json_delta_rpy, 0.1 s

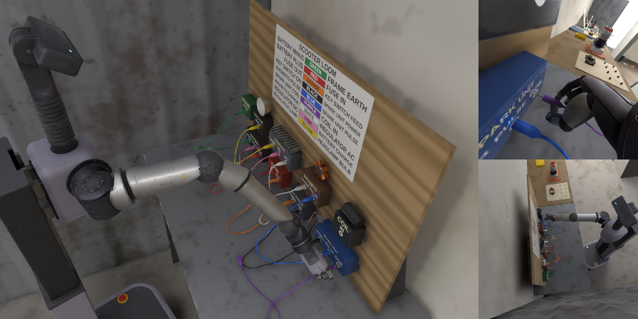R 545 -553 66, 46 -16 -87, -34 -94 0, 3, tips 15 27 90, 16 47 92, 5 38 56, -8 35 49. Base. Camera -59 -913 1062, 46 61 -65, 79 -61 0

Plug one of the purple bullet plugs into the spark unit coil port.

{"arm": {"position": {"x": 1.7, "y": 0.2, "z": 0.4}, "grip": 0.00}}
